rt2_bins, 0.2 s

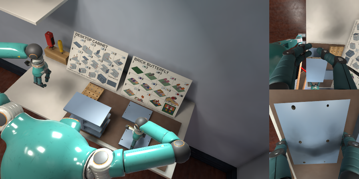R 355 -298 24, 0 0 -100, 100 1 0, 126, tips 0 -80 143, 12 79 144, -12 78 144. L 306 271 307, 1 1 -100, 100 1 1, 12, tips 0 16 145, 12 -14 147, -12 -14 146. Base. Camera -193 -351 1284, 58 14 -80, 41 -90 13

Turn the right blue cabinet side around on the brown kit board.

0 128 128 128 128 128 128 0 128 125 127 128 131 126 128 131 126 128 128 128 128 128 128 230 128 128 128 128 128 128 128 128 128 128 128 128
